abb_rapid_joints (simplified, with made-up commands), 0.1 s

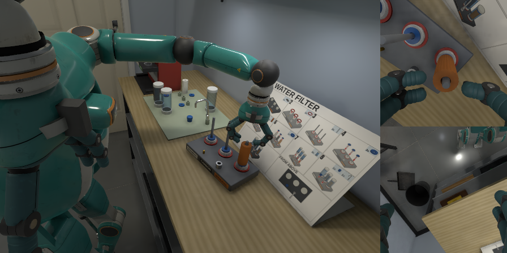R joints 102 109 -51 132 129 -104 -35, 260 -320 350, 0 0 -100, 0 100 0, 126, tips 0 -75 146, 12 74 147, -12 74 147. L joints 96 34 -70 62 -92 92 30, 580 85 142, -2 1 -100, 95 -31 -2, 40, tips 0 29 129, 12 -28 131, -12 -28 131. Torso joints 466. Base. Camera 398 -478 571, -1 83 -56, 100 4 5
T_ROB_R: MoveAbsJ [101.6,109.0,-50.7,131.8,129.1,-104.4,-35.2], v10, fine, tool0;
T_ROB_R: g_MoveTo 126.1;
T_ROB_R: Set_thumb [0.0,-74.9,145.6];
T_ROB_R: Set_index [11.5,73.6,146.7];
T_ROB_R: Set_middle [-11.5,73.6,146.7];
T_ROB_L: MoveAbsJ [96.2,34.0,-70.0,62.5,-91.6,92.1,30.1], v10, fine, tool0;
T_ROB_L: g_MoveTo 40.0;
T_ROB_L: Set_thumb [0.0,29.4,129.3];
T_ROB_L: Set_index [11.5,-27.5,130.5];
T_ROB_L: Set_middle [-11.5,-27.8,130.7];
Set_torso [466.3];
Set_base [0.0,0.0,0.0];

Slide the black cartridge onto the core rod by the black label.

T_ROB_R: MoveAbsJ [101.6,108.9,-50.7,131.8,129.1,-104.4,-35.0], v10, fine, tool0;
T_ROB_L: MoveAbsJ [96.8,40.1,-68.4,70.5,-89.6,94.9,32.6], v400, fine, tool0;
T_ROB_L: g_MoveTo 44.5;
T_ROB_L: Set_thumb [0.0,31.4,129.4];
T_ROB_L: Set_index [11.5,-30.5,130.5];
T_ROB_L: Set_middle [-11.5,-30.7,130.6];
